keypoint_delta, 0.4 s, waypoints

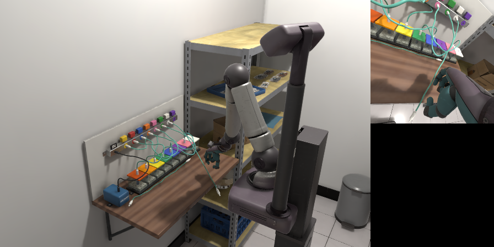R 134 903 1471, -7 99 -10, -53 5 85, 20, tips 17 21 107, 17 69 108, 6 43 74, -10 40 66, -21 39 59. Base. Camera 1854, 0 41 91, 100 0 0

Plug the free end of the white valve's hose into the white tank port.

R494521493549495515541501477t500506498i501494498m501500498r500501499l500500499 B500500500
